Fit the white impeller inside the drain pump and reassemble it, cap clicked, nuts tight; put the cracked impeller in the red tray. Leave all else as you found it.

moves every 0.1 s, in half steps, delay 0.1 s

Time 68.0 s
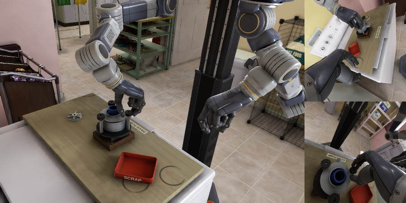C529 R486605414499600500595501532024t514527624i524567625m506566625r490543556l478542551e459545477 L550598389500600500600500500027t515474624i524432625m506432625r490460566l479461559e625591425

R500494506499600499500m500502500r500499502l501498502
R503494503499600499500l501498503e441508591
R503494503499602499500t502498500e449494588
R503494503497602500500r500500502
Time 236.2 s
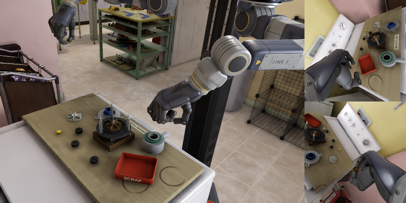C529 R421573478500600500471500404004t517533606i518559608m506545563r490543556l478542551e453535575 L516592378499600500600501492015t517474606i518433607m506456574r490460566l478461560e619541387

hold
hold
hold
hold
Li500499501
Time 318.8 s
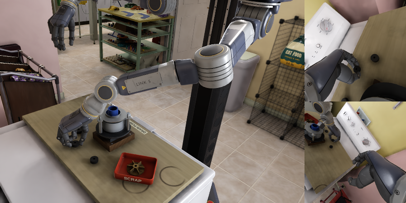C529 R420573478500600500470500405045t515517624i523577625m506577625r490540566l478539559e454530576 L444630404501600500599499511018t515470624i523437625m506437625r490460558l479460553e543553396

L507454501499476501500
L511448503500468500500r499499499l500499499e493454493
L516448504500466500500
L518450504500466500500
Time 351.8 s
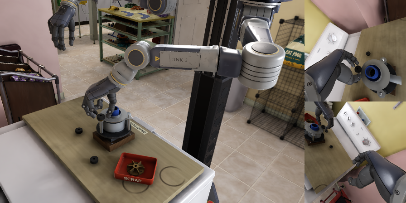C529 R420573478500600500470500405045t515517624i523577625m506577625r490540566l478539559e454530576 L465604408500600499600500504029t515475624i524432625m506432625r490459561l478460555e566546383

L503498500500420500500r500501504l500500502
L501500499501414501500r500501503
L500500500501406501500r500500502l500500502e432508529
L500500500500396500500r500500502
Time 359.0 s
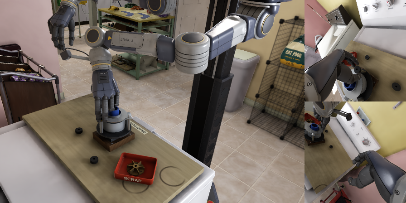C529 R420573478500600500470500405045t515517624i523577625m506577625r490540566l478539559e454530576 L465605408501600500473500596021t515472625i524436625m507435625r490460566l479461560e530550406

L504498499499588501500t500496499i500501500m500501500e556490440
L506498497501604501500t500492498i499502499m499502499r500500499l500500498
L506498497500608500500t500488496i499504498m499504498r500500497e582486435
L504498499500610500500l501500497
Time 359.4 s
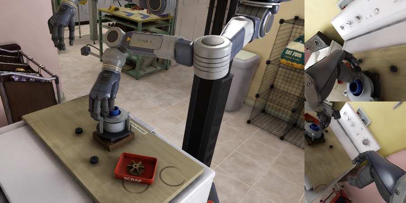C529 R420573478500600500470500405045t515517624i523577625m506577625r490540566l478539559e454530576 L465605408501600500545500589018t517470625i524437625m506437625r490460565l479461558e545547393

L503498500501608501500t497489497i499506499m500504499r500500497e589488450
L503498500501600501500r500500497l501500497
L503498500501592501500m500505498r500500497e556478474
L503498500501582501500r500500497l500500498
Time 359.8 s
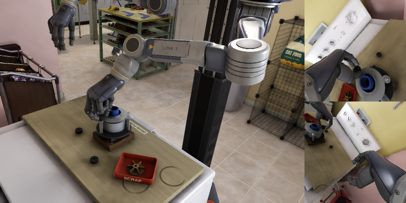C529 R420573478500600500470500405045t515517624i523577625m506577625r490540566l478539559e454530576 L465605408501600499595499532017t516469625i524437626m506436625r490460561l479461555e561544384

L504498499501574501500t498490497r500500497l500500498e527490490
L503498497501570501500
L501498499501568501500r500499498l500499498
L501498499501568501500
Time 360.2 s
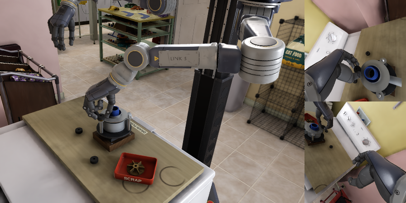C529 R420573478500600500470500405045t515517624i523577625m506577625r490540566l478539559e454530576 L465605408500600499598500479017t517469625i523437626m506437625r491460558l479460553e566545383

L501498499501570501500t495490497m501504499
L503498500500576500500t493490497r499499499l500499499
L503498500500590500500
L503498500500598500500
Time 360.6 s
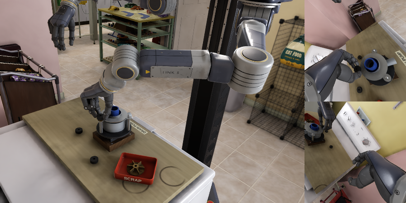C529 R420573478500600500470500405045t515517624i523577625m506577625r490540566l478539559e454530576 L465605408500600500570500428017t519469625i523436626m506437625r490459557l478459551e558552387

L503498500499596501500r500498499l500499499
L503498500499592501500
L504498501500568500500
L507498501500530500500
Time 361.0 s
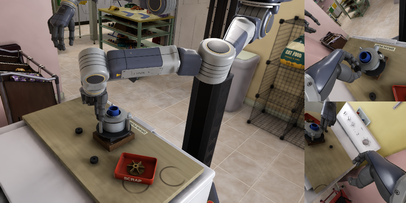C529 R420573478500600500470500405045t515517624i523577625m506577625r490540566l478539559e454530576 L464605408500600500514501401017t518469625i523436626m506438625r490457556l478458551e539549398

hold
L508498500
hold
hold
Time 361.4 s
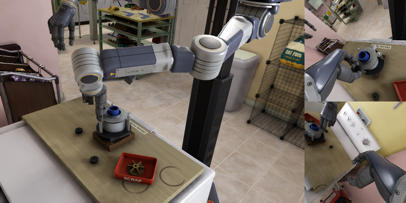C529 R420573478500600500470500405045t515517624i523577625m506577625r490540566l478539559e454530576 L464605408499600501511501401017t518469625i523436626m506438625r490457556l478458550e538549399

Lt495492498i500505499m500502499
L507500499499494499500t498497500i500502500m500501500
L508498500499470499500t500501500i500499500m500499500e534504474
L508498500500446500500t500502500i500498500m500498500
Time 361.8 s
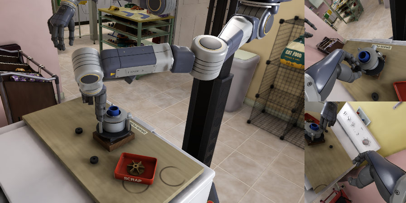C529 R420573478500600500470500405045t515517624i523577625m506577625r490540566l478539559e454530576 L464605408500600500521500402019t519471625i524436626m506438625r490457556l478458550e541550396

L507500499500436500500t499503500i500496500m500496500
L506502500500436500500t500504500i500495500m500496500e565512466
L504500501500460503500t499503499i500497499m500496499r500502504l500502504
L503498500t498502499m500497500r500501503l500501503
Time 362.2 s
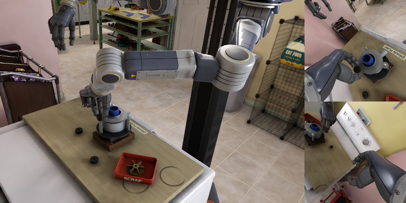C529 R420573478500600500470500405045t515517624i523577625m506577625r490540566l478539559e454530576 L465605408500600500558500418028t518475625i524431626m506433625r490458557l478459551e554552389

L501500499500498500500r500502506l501502505
L501500499t498500500i500501500r500501504l501501503
Lr500500504
Lt499496500i500503500m501504500r500500504l500500504
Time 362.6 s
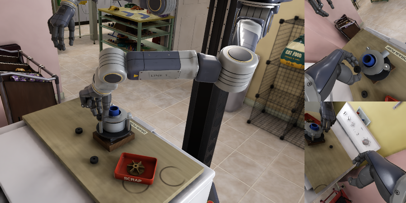C529 R420573478500600500470500405045t515517624i523577625m506577625r490540566l478539559e454530576 L465605408500600500559500419029t516475624i524431625m506431625r490459562l479461556e554552389

L506498500500502500500t500489500i500511500m501511500
L503498500500504500500t501490498i500505499m500505498r500501501l500500502
L503500500499504501500t502477492i498510497m499510495r500500498l501500498
L503500500499504501500t504463482i497516493m499516491r500500497
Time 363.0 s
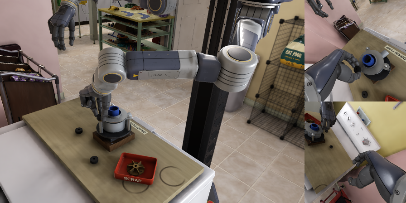C529 R420573478500600500470500405045t515517624i523577625m506577625r490540566l478539559e454530576 L465605408500600500557500418018t516469624i524437625m506436625r490460565l479461559e554552389

L503498500500506500500t503470486i498514494m499515493r500500497l501500497
L501498501500510500500t502475489i498512495m499514494r500500497
L501498501500528500500r500500497l501500498
L503498500500550500500t501475489i498512496m500513494r500500497l500500498
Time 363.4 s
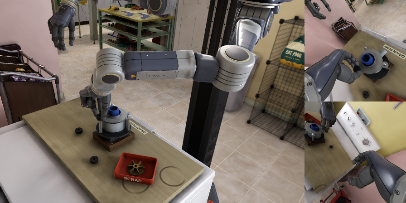C529 R420573478500600500470500405045t515517624i523577625m506577625r490540566l478539559e454530576 L465606408500600500547500412016t518467623i523437624m505436625r490460561l479461556e550552391

L501498501500560500500t499475490r500500497l500500498
L503498503500556500500t498472487i498516494m500514493l500500498
L506498503500536500500t498468484i498518493m500515493r500499498l500499498
Lt497464481i497520492m500516492
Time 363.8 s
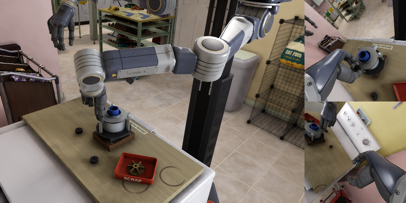C529 R420573478500600500470500405045t515517624i523577625m506577625r490540566l478539559e454530576 L464606408500600500511500401015t521467623i524436625m505439624r490460558l479460553e538549399

L507496501r499499499l500499499
Lt495465481r499499499l500499499
Li498521492
Lt494465482r500499499l500499499
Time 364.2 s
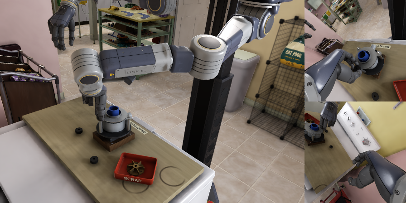C529 R420573478500600500470500405045t515517624i523577625m506577625r490540566l478539559e454530576 L464606408500600500511500401014t521466623i523436625m504438624r490458556l478458551e537549399

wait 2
Lt497474488i499516494m501512494r500499500
Lt497490497i500506498m501504498r500499500
Lt500501500i500499500m500499500r500501500
Lt499502500i499498500m499498500r500501500
Lt499502500i499497500m499496500
Lt499503500i500496500m500495500
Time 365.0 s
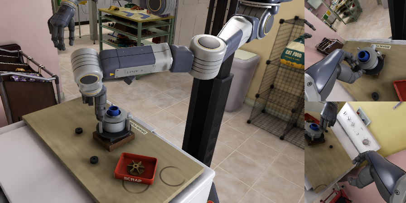C529 R420573478500600500470500405045t515517624i523577625m506577625r490540566l478539559e454530576 L464605408500600500511500401019t522469623i523434625m504437624r490458556l478458551e537549399

Lt496515500i500488500m501486500r500501504l500502504
Lt495514501i501491501m502489501l500501503
Lt495509501r500501507l501502505
Ll501500503
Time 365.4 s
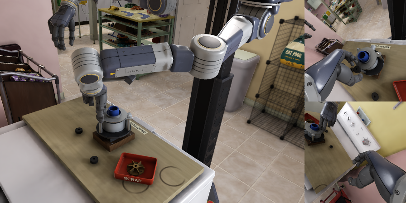C529 R420573478500600500470500405045t515517624i523577625m506577625r490540566l478539559e454530576 L465605408500600500510500401044t518482624i523423626m505424625r490459560l478460554e537549399

Lr500500504l500500503
Lt499500500r500500502l500500502
L506496500r500500502
L504482501l500500501
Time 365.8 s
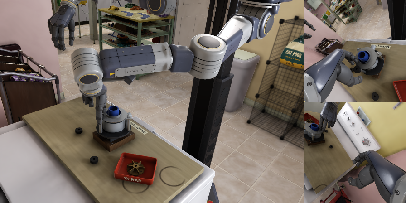C529 R420573478500600500470500405045t515517624i523577625m506577625r490540566l478539559e454530576 L465605408500600500510500401046t515483625i524423626m506423625r490460565l478460558e537549399

L503466500500496500500l500500501e503478494
L504460493500484500500
L504464484500470500500
L503478475501464501500l501501501
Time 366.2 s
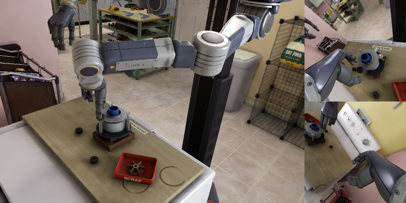C529 R420573478500600500470500405045t515517624i523577625m506577625r490540566l478539559e454530576 L464599407500600500519500402045t515483624i524423626m506423625r490460566l478460559e541546395

L501492465501462501500
L501504462500462500500
L500514463500464500500
L500522469500464500500
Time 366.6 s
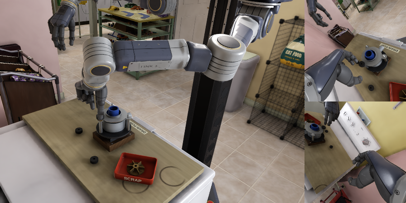C529 R420573478500600500470500405045t515517624i523577625m506577625r490540566l478539559e454530576 L464598399500600500546500411045t515483624i524423626m506423625r490460566l479461560e548548391

L501526470500464500500e528512489
L501528473499464501500e528512489
L501530476499462501500e530516490
L503532480500462500500e525516491
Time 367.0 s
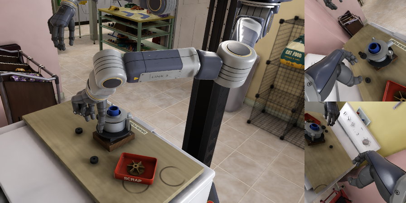C529 R420573478500600500470500405045t515517624i523577625m506577625r490540566l478539559e454530576 L463604393500600500569500428045t515483624i524423626m506423625r490460566l479461560e555551388

L504536482500464500500
L501536484499464501500
L501536487499464501500
L503538489500464500500
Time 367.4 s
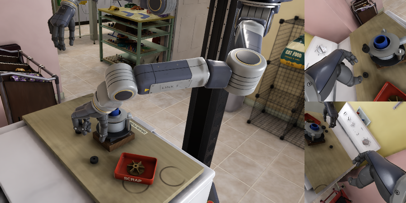C529 R420573478500600500470500405045t515517624i523577625m506577625r490540566l478539559e454530576 L463612389500600500587500450045t515483624i524423626m506423625r490460566l479461560e561555387

L503538492500462500500
L503538494499462501500e514508497
L501538496499464501500e510504499
L503536497500466500500e506502500
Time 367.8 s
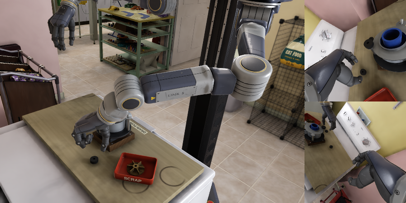C529 R420573478500600500470500405045t515517624i523577625m506577625r490540566l478539559e454530576 L463621387500600499597500477045t515483624i524423626m506423625r490460566l479461560e564557386

L503530500501470501500e500502500
L503518500500482500500
L503504500500494500500
L503498500
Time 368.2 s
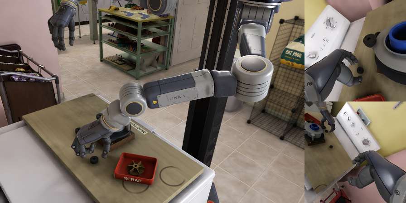C529 R420573478500600500470500405045t515517624i523577625m506577625r490540566l478539559e454530576 L463627386500600500600500495045t515483624i524423626m506423625r490460566l479461560e565557386

hold
L504500501t500496500i500506499m500504500
L501508501t500488500i500513499m500512500
L501518501t500488500i500513500
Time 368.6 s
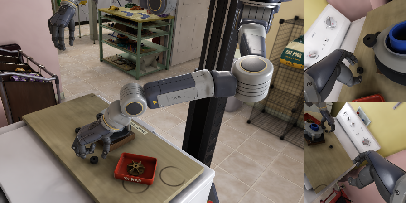C529 R420573478500600500470500405045t515517624i523577625m506577625r490540566l478539559e454530576 L463628386500600500600500495035t515479625i524429625m506428625r490460566l479461560e565557386

L501522501t500489500i500511500m500512500
L501518501t500498500i500501500m500501500
L503510500t500494498i499502499m500503499r500500498l500499498
Lt501489496i499504498m500503498r500500497l501500497
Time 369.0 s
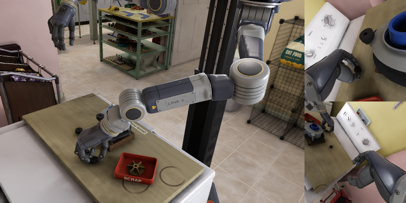C529 R420573478500600500470500405045t515517624i523577625m506577625r490540566l478539559e454530576 L463631386500600500600500494020t515471624i524436625m506436625r490460566l479461559e564560387

Lm500505498r500500497l501500497
Li499506499r500500497l501500497
Lt501491498r500500497
L504500501r500500497l500500498
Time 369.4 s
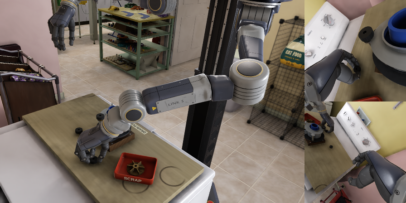C529 R420573478500600500470500405045t515517624i523577625m506577625r490540566l478539559e454530576 L463631386500600500600500495018t515470623i524437625m506437625r490460562l480461555e564560387

L504498501r500500497l500500498
L504484501500498500500
L503464503500494500500r500499497l500499498
L501438504500486500500e504456484
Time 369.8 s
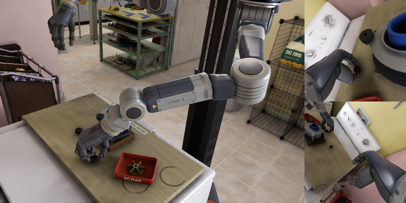C529 R420573478500600500470500405045t515517624i523577625m506577625r490540566l478539559e454530576 L463628387500600500600500497018t515470624i524437625m506437625r491460559l479460553e565558386

L504420510500482500500e504440482
L507410518500478500500r499499499l500499499e506436483
L507410530500476500500e507438487
L512418545500476500500e496442493
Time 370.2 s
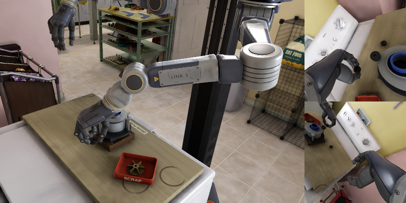C529 R420573478500600500470500405045t515517624i523577625m506577625r490540566l478539559e454530576 L463609391500600499599500513018t515470624i524437625m506437625r490459557l478459552e566544382

L514426559500474500500r500499499l500499499e494448497
L517442573500474500500e483460503
L517460585501476499500e472470506
L519482592501476499500e460484511
